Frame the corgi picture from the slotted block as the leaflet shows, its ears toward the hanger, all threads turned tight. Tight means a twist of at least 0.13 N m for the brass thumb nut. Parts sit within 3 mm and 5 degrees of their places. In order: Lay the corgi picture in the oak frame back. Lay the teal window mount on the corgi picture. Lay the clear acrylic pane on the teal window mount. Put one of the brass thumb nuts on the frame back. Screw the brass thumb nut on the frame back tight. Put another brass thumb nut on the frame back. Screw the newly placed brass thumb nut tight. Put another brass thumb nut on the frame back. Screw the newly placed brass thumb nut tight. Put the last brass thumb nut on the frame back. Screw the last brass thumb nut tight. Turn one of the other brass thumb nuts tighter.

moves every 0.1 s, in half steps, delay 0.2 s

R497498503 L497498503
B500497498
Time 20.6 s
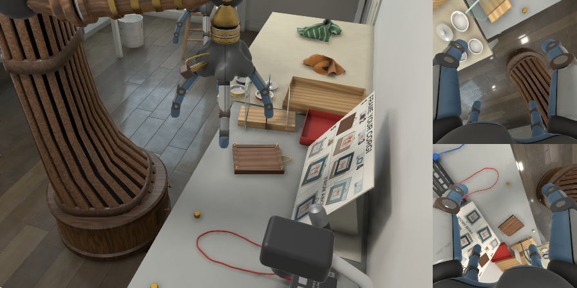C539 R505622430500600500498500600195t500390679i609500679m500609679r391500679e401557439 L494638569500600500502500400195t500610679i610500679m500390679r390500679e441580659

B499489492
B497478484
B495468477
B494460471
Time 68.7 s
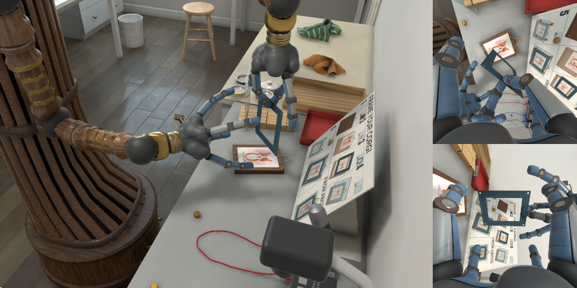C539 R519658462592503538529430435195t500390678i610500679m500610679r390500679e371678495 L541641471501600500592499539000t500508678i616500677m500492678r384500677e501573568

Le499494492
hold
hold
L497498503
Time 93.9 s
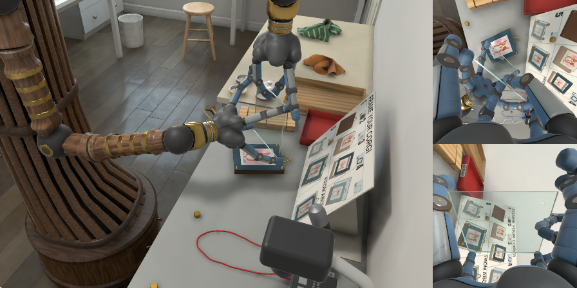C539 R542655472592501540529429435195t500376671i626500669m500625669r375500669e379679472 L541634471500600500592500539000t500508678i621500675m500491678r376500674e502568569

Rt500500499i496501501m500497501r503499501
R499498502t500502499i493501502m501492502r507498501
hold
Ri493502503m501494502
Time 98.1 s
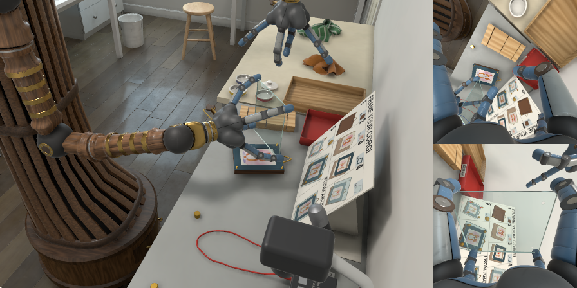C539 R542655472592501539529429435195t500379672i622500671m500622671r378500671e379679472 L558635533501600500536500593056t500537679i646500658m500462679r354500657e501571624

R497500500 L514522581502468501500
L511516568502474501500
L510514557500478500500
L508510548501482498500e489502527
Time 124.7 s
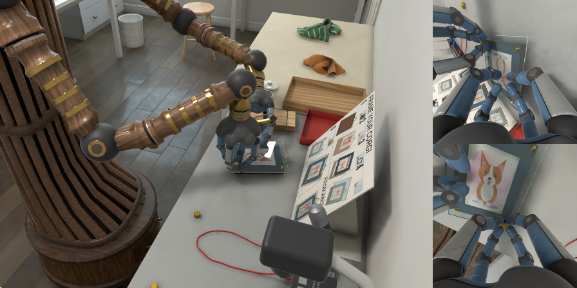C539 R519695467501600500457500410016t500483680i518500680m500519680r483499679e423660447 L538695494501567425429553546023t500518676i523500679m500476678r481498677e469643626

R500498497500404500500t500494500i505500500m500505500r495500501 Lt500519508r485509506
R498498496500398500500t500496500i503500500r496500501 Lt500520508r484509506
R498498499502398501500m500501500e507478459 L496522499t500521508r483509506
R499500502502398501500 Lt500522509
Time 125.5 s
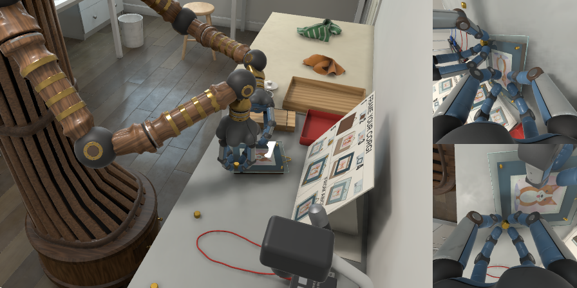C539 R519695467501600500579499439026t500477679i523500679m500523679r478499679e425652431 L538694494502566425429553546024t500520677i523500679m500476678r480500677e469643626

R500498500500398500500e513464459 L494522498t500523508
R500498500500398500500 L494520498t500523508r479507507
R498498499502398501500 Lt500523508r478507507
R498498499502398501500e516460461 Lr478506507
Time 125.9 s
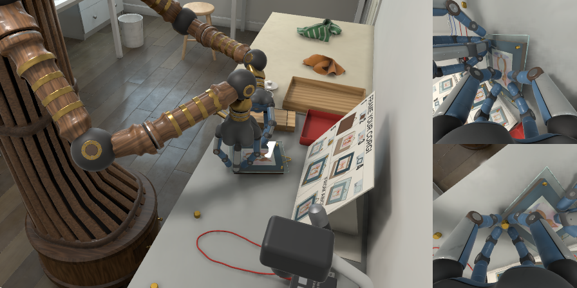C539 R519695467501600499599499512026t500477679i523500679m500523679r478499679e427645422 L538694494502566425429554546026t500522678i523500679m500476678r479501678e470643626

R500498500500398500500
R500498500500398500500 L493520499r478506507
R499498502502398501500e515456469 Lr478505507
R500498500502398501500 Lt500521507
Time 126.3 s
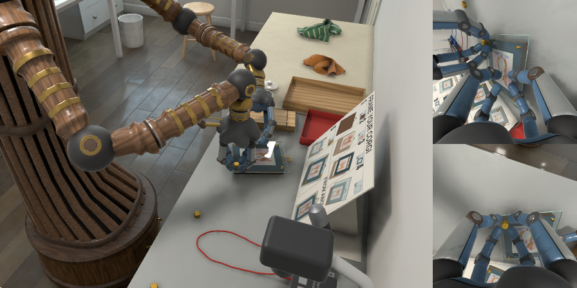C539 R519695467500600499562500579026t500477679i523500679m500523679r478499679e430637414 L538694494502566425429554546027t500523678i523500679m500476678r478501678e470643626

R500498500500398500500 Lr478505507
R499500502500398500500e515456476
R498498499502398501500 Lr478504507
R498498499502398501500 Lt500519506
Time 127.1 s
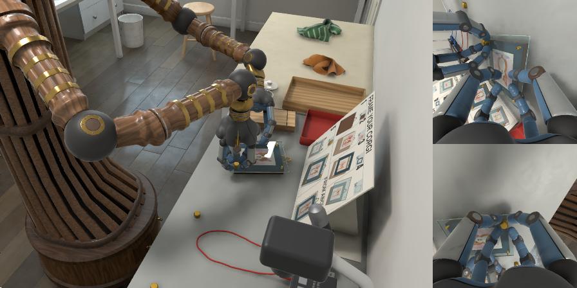C539 R519695467500600500429500571026t500477679i523500679m500523679r478499679e435621405 L538693494502566425429554546029t500524678i523500679m500476678r475500679e469643626

R499498502500418500500t500505500i495500500m500495500r505501500 Lt500516506
R499498502500458500500r506501500
Rt500506500i494500500m500494500r506500500 Lt500515506r481505507
R500500500502502501500i494500500m500494500r506500500 L496520499502502501500
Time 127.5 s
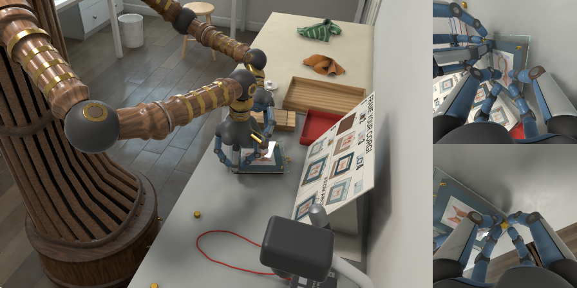C539 R519695467500600500400500505021t500480679i521500679m500521679r480500679e438612402 L538693494502566425429554546029t500525678i523500679m500476678r475500679e469643626

R500500500502508501500t500500499i494500499m500494499r501500499 Lt500514506
R498500499500518500500t500503498i497500498m500497498r504500497
R498500499500536500500t500507497i493500495m500493495r509500495 Lt500513505r482506506
R499500502500566500500t500510495i489501493m500489493r514499493e494520508 Lt500513505
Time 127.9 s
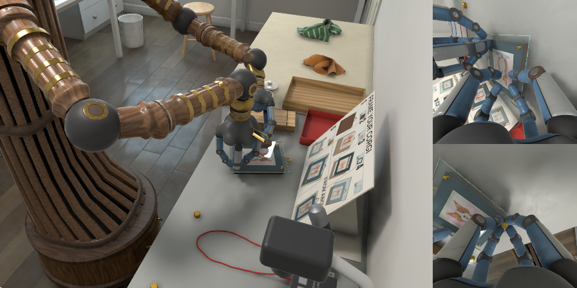C539 R519695467500600500400500508015t500482679i517500680m500516680r482500680e438613402 L538693494502567425429554546029t500525679i523500679m500476678r475499680e470642626

R499500502500590500500t500510495i488501493m500488493r515499492 Lt500512505
R499500502500600500500 Lr483507506
R500500500500602500500
R500498500500600500500r513499493e490536518 Lt500511505r483507505
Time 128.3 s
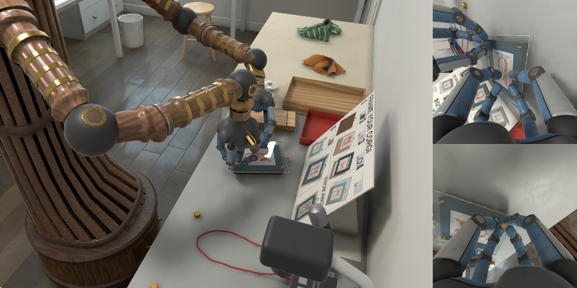C539 R519695467500600501418500558013t500483679i516499679m500516679r484501679e435619404 L538693494502567425429553546028t500524679i523500679m500476678r475499680e470642626

R498498499499600502500 Lr484508505
R498500499499600502500
R500500500499602502500 Lt500511504
R499498502500604500500e490540528
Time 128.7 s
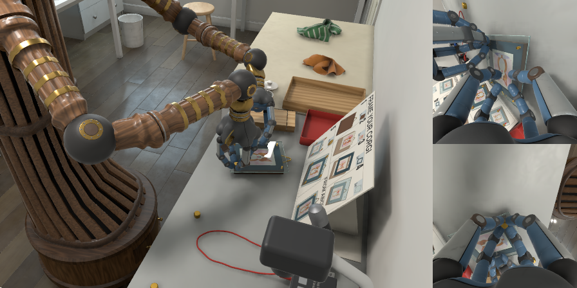C539 R519695467500600501481499598013t500484679i516500679m500516679r484501679e432628408 L538693494501567425429553546028t500524679i523500679m500476678r475498680e470642626

R497498500500604500500 Lt500510504r485509504
R497500500499604502500 L496520499
R499498502499606502500m499487493r514497493
R499498502499606502500e492536535 Lr486510505
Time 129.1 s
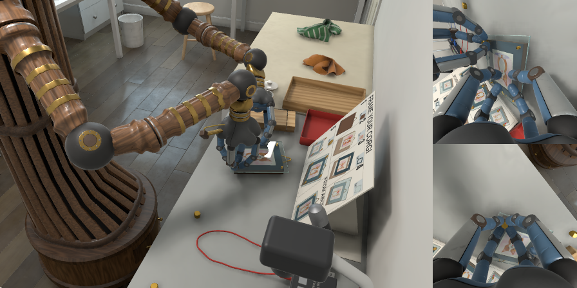C539 R519695467500600501556499583013t500484679i516500679m500516679r484501679e429638415 L538693494501567425429553546028t500524679i523500679m500476678r475499679e470643626

R497500500500606500500 Lt500510504
R498498499500606500500 Lr486511505
R498498499499606502500e494532542 Lt500509504r487511504
R499500502499604502500
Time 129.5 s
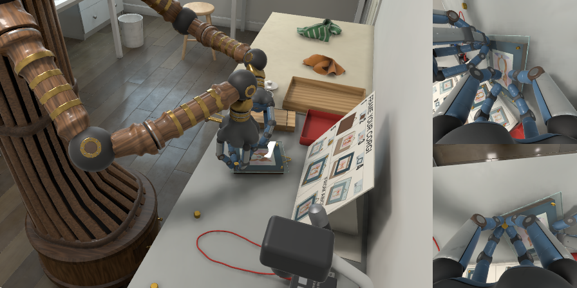C539 R519695467500600501599500517013t500484679i516500679m500516679r484501679e426647423 L538693494501567425429553546028t500524679i523500679m500476678r475498679e470643626

R499498502497604500500 Lr487512504
R497498500498606499500e496526540 Lr488512504
R498498499500606500500
R500498500500606500500
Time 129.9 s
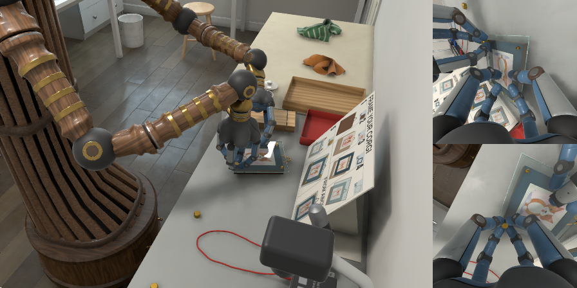C539 R519695467500600500581500441013t500484679i516500679m500516679r484501679e425653433 L538693494501567425429553546028t500524679i523500679m500476678r475498679e470643626

R499498502499606502500e498518540 Lt500508504r489513504
R499498502497606500500
R500498500498604499500
R499498502498602499500e499514533 Lr489514504
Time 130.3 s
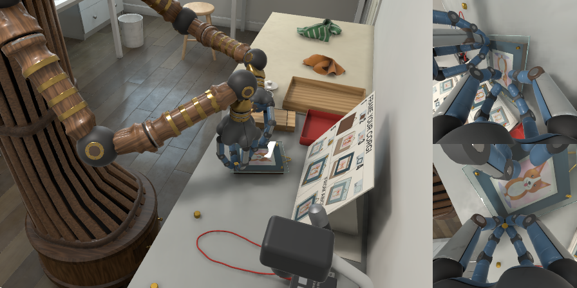C539 R519695467500600501523501403012t500484679i517500679m501516679r485501679e424657440 L538693494501567425429553546028t500524679i523500679m500476678r475499679e470643626

R499498502500598500500e502506520
R500498500500596500500e502502510
R498498499500596500500i487502493m497487493e503498503 Lt500508503r489514503
R498498499498574499500e503498500 Lr490514503
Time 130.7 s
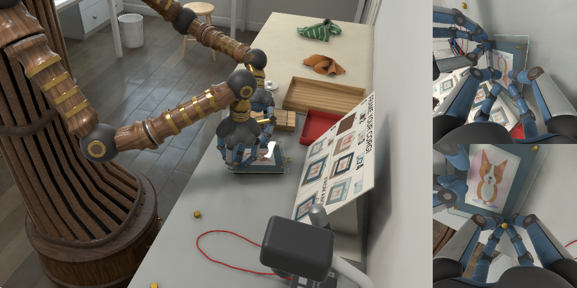C539 R519695467500600501448501415012t500484679i517500679m500516679r484500679e423660447 L538693494501567425429554546027t500523679i523500679m500476678r475499679e470643626

R500498500498534499500 Lr490515503
R500498500500508500500
hold
hold
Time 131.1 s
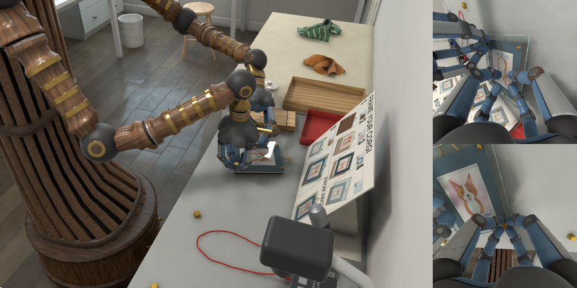C539 R519695467500600500412501452012t500483679i516500679m499516679r484500679e423660447 L538694494502567425429554546027t500523678i523500679m500476678r477500679e470643626

Lt500509504
Rt500507496i491500495m499491495r510498494
R498498499500498500500t500502499i497500498m500497498r504499498
R497498500500496500500t500499500i501500500m500501500r499500500 Lr488514504
R499498502500488500500t500499500i501500500m500501500r499500500
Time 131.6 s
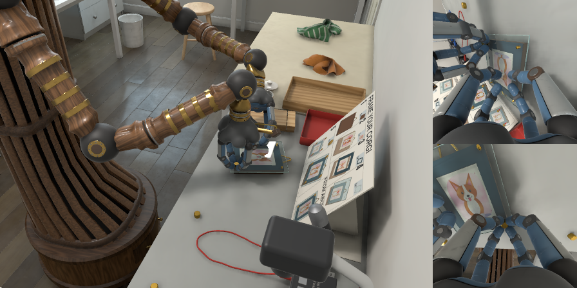C539 R519695467500600501413500451013t500483679i516500679m499516679r483500680e423660447 L538694494502567425429554546027t500523678i523500679m500476678r477500679e470643626

R500500500500474500500t500498500i502500500m500502500r498500500
R498500499500440500500t500498500m500502500r498500500
R498498499500410500500t500495500i505500500m500505500r494500500e506484464
R500498500500396500500t500497500i504500500
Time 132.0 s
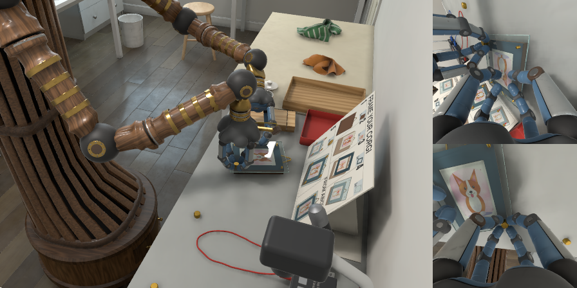C539 R519695467500600500427500432018t500480679i519500679m499518679r481500680e423660445 L538694494502566425430554546027t500523678i523500679m500476678r477500679e470643626

R498500499500394500500r497500500e507478457 L494520498
R497500500500394500500
R498498499500394500500t500500499r500500499e507474457
R500500500502394501500
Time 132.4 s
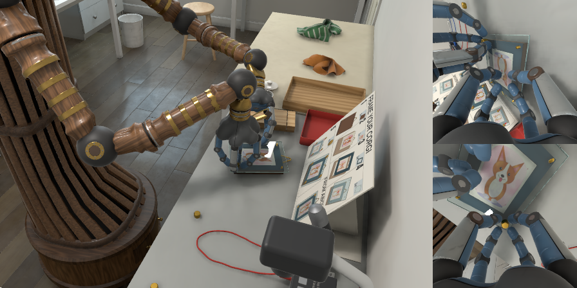C539 R519695467500600499488500401025t500477679i523500679m499522679r477500680e424656438 L538694494502566425430554546027t500523678i523500679m500476678r477500679e470643626

R500500500502396501500e511468455 Lr487513505
R500500500503396500500
R500498497502394501500
R498498499502394501500e514462457
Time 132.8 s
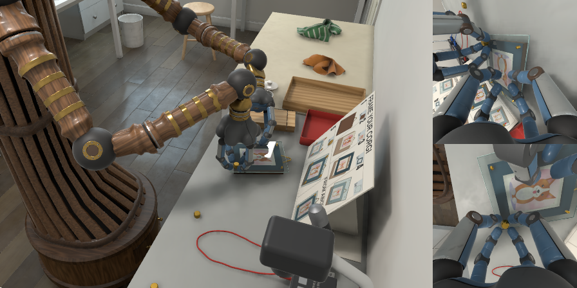C539 R519695467501600500570499429026t500478679i523500679m499523679r477500679e426649427 L538694494502567425429554546027t500523678i523500679m500476678r477500679e470643626

R500498500500394500500 Lr487513504
R500498500500394500500
R499498502502394501500e516456461 Lt500510504
R500500500502394501500
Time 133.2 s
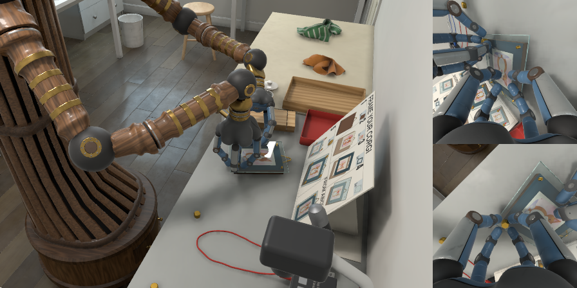C539 R519695467500600499600500502026t500477679i523500679m499523679r477500679e428641418 L538694494502567425429554546027t500523678i523500679m500476678r477500679e470643626

R500500497502396501500 Lr486513504
R498498499502398501500e516456471
R499498502501398498500
R499498502501398498500
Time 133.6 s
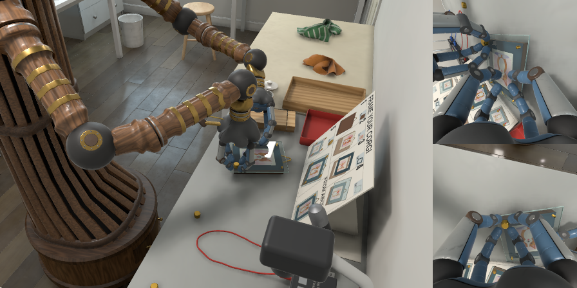C539 R519695466500600500575500566026t500477679i523500679m499523679r477500679e431634412 L538694494502567425429554546027t500523678i523500679m500476678r477500679e470643626

R500498500500400500500e518456478
R500498500500400500500
R500500500500400500500
R499500502500400500500e517458485
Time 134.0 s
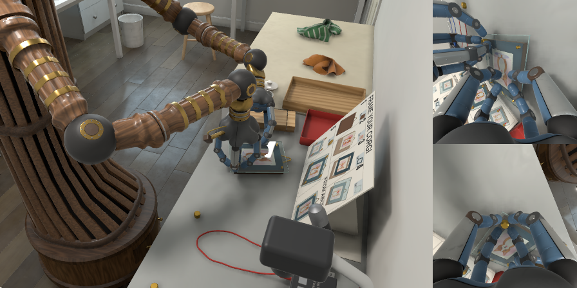C539 R519695467501600500498500600026t500477679i523500679m499523679r477500679e435622405 L538694494502567425429554546027t500523678i523500679m500476678r477500679e470643626

R500498500500400500500
R498498499500398500500
R498498499502398501500
R499498502502400501500e516462493
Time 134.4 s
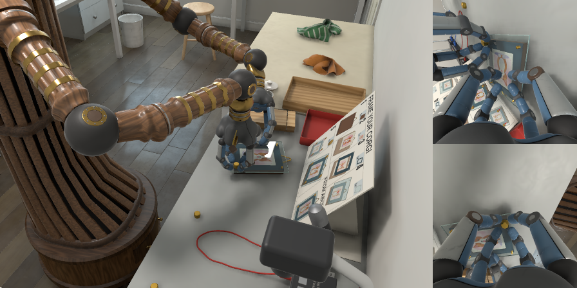C539 R519695466500600500429501571026t500477679i523500679m499523679r477500679e438614402 L538694494502567425429554546027t500523678i523500679m500476678r477500679e470643626

R500498500500404500500 Lr485513505
R500500500500420500500t500504500i495500500m501495500r504500500
R500500500501458498500m501494500r505500500
Rt500504500i494500499m500494499r505500500
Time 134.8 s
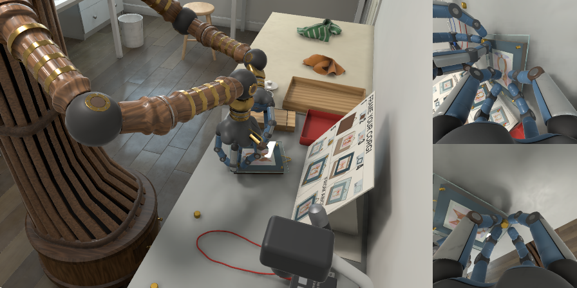C539 R519695467500600500401500515025t500478679i523500679m499523679r477500679e440608401 L538694494502567425429554546027t500523678i523500679m500476678r477500679e470643626

R498498499500504500500t500504500i494500499m500494499r505500500
R499498502500508500500t500504501i495500500m500494500r505500500
R499500502500516500500t500501499i498500499m500497498r503500498
R499500502500534500500t500504497i493500496m500493495r507500496
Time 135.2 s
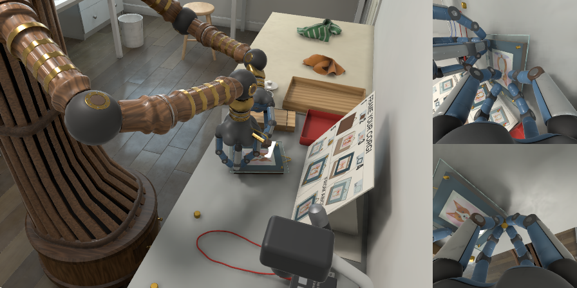C539 R519695466500600500400500505015t500482679i517500679m500517680r482500680e440606400 L538694494502567425429554546027t500523678i523500679m500476678r477500679e470643626

R500502500500564500500t500507495i489500493m499489492r511500493e497520507
R500500500500588500500t500508495i488501492m499488493
R500498500500598500500t500507496i489501493r511499494
R500498500500600500500i489501494e491534514
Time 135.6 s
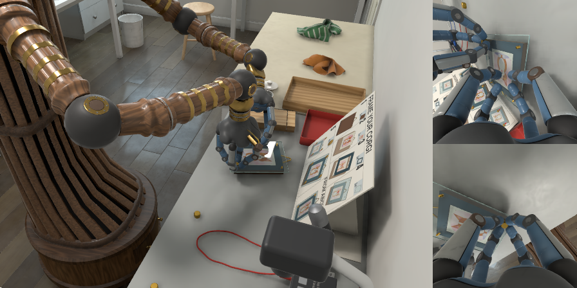C539 R519695467500600500408500540013t500483678i516499679m501516678r483501679e439609401 L538694494502567425429554546027t500523678i523500679m500476678r477500679e470643626

R500498500500600500500m498489494
R500498500500600500500r511498494 Lr484513505
R498498499499600502500e492536516
R498498499499602502500
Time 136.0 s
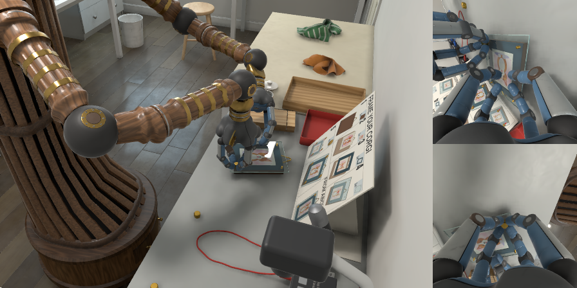C539 R519695467500600501470500595013t500483678i516500678m501516678r483501678e435619404 L538694494502567425429554546027t500523678i523500679m500476678r477500679e470642626

R499498502500602500500 L494520501
R500498500500600500500e490538522
R498498499500600500500
R498498499499600502500
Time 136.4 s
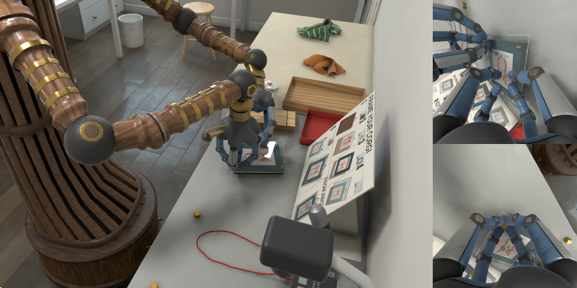C539 R519695467500600501545499589013t500483678i516500678m501516678r483500678e433628408 L538694494502567425430554546027t500523678i523500679m500476678r477500679e470643626

R497498500499602502500e492538529
R497498500500604500500
R498498499500606500500 Lt500511505
R498498499499606502500e493536538
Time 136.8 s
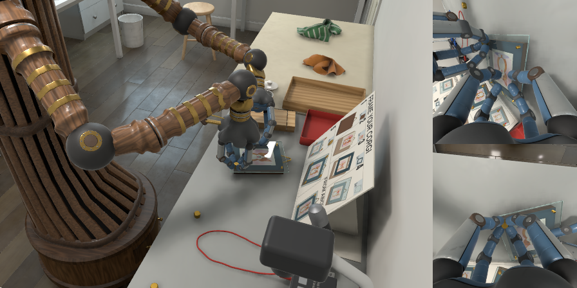C539 R519695467500600501591500542013t500484678i516500678m501516679r483500678e430635413 L538694494502566425429554546027t500523678i523500679m500476678r477500679e470643626

R497498500499606502500
R499498502500606500500 Lr483512506
R499498502498606499500i488502494e494534539
R497498500497604500500
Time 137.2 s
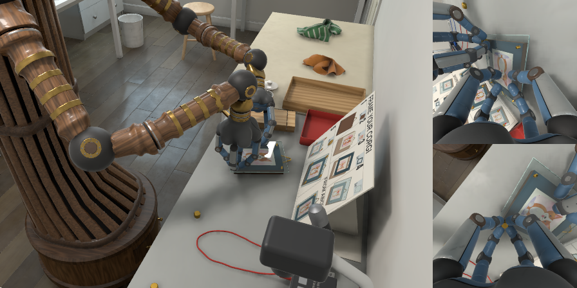C539 R519695467500600501593500463013t500484678i516500679m501516679r484500678e427644421 L538694494501566425429554546027t500523678i523500679m500476678r477500679e470643626

R497498500499604502500 Lt500511504
R499498502500606500500e496526543
R499498502500606500500
R497498500498606499500 Lr483512505
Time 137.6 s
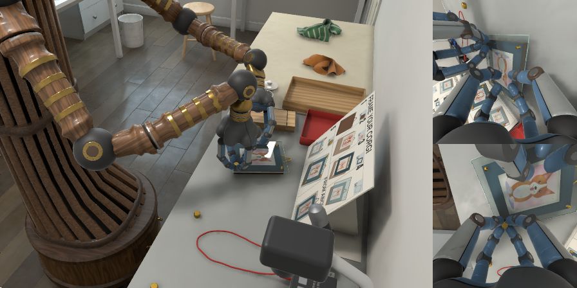C539 R519695467500600501529501404013t500483678i516500679m501516678r484500678e425653432 L538694494502566425429554546027t500523678i523500679m500476678r477500679e470643626

R497498500497606500500e498518540
R499498502499604502500
R499498502500604500500
R499498502498606499500e501514534
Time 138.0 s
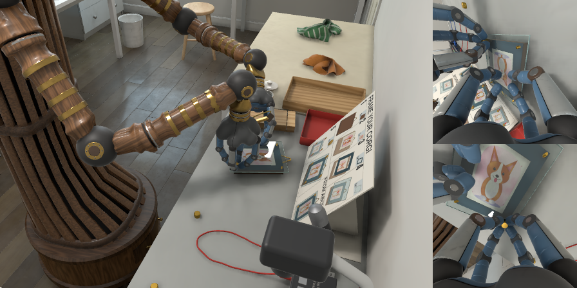C539 R519695466500600500460500408013t500483678i516500679m501516678r484500678e424657439 L538694494502566425429554546027t500523678i523500679m500476678r477500679e470643626

R499498502497578500500 Lr482512505
R500498500500534500500
Ri488503493m497490494r510498494
Lr482512506
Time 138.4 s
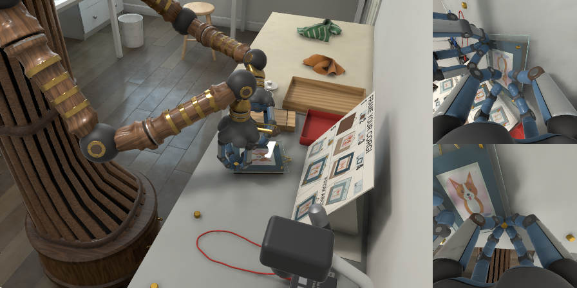C539 R519695466500600501412500452013t500483678i516500679m500515678r483500678e423660447 L538694494502566425429554546027t500523678i523500679m500476678r477500679e470643626

Ri489502494m498491495r510498495
Rt500503499i495501498m500495498r505500498 Lt500510505
R499496502500498500500t500499500i500499500m501500500r500501500
R499498502500490500500i501499500m501501500r499500500
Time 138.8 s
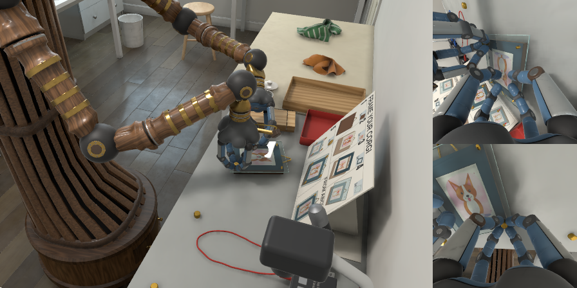C539 R519695466500600501412501452014t500483678i516500679m499516678r483499679e423660447 L538694494502566425430554546027t500523678i523500679m500476678r477500679e470643626

R499498502500480500500t500499499i501500499m500501499
R500498500500454500500t500498499i502500499m500502499r498500499
R500500500500420500500t500497500i503500500m500503500r497500500e506486471 Lt500511504
R500500500500400500500i503500500r497500500
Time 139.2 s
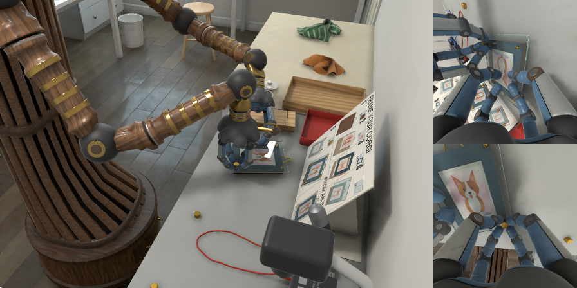C539 R519695467500600501419500442017t500481678i518500679m500517678r482499679e423660446 L538694494501566425430554546027t500523679i523500679m500476678r476500679e470643626

R498500499500396500500m500502500e506480458
R498500499500394500500i502500500m500502500r498500500
R498498499500394500500m500502500r499501500e507474457
R499498502503394500500t500499500
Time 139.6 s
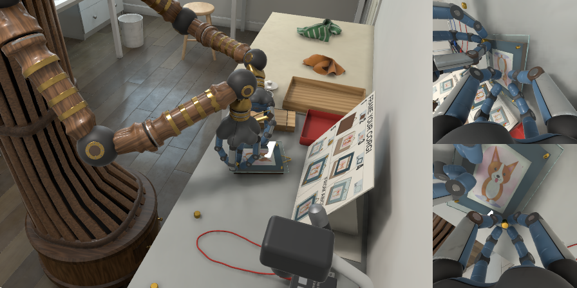C539 R519695466500600499490499401023t500478678i521500679m500521678r478499678e424656437 L538694494502566425430554546027t500523678i523500679m500476678r477500679e470643626

R500498500503394500500i501500500e510470456
R500500500500394500500r499500500
R498498499500394500500e514464454
R500498500502394501500m500501500
